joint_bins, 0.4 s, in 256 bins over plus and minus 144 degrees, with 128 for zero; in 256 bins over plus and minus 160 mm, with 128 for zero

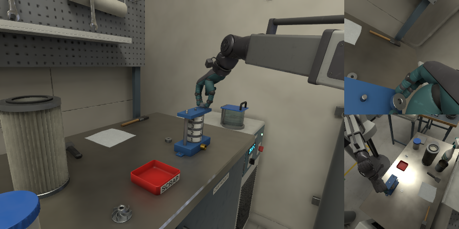R joints 26 96 169 6 -61 -8, 737 -301 164, -1 2 -100, 95 -32 -2, 30, tips 16 26 121, 24 70 123, 7 72 123, -8 28 67, -17 31 58. Torso joints 694. Base. Camera 330 341 319, 64 -72 -26, -74 -67 4

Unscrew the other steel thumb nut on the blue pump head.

121 128 150 100 115 179 95 127 128 129 128 128 128 128 128 128 128 129 133 127 129 135 128 128 128 128
